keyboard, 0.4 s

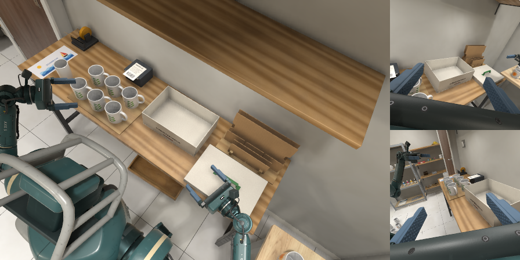R 118 863 306, -64 12 76, 77 -2 64, 110. L -377 785 594, 94 17 28, 29 -3 -96, 110. Base. Camera 1149, 9 86 50, 99 -11 0

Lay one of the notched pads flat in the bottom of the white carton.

B 77 39 -10.1
